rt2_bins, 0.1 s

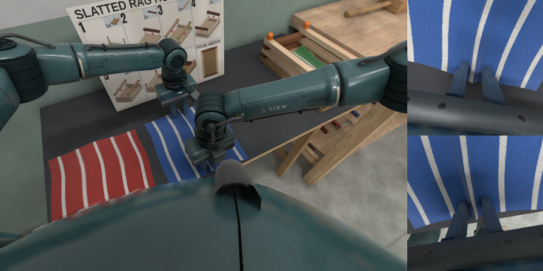R 356 24 14, -1 0 -100, 58 -82 0, 23. L 531 139 14, 1 0 -100, -58 82 0, 23. Base. Head 7 54. Camera 101 8 503, 58 7 -81, 12 -99 0

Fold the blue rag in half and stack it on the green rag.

0 128 128 128 128 128 128 212 128 128 128 128 129 128 212 128 128 128 128 128
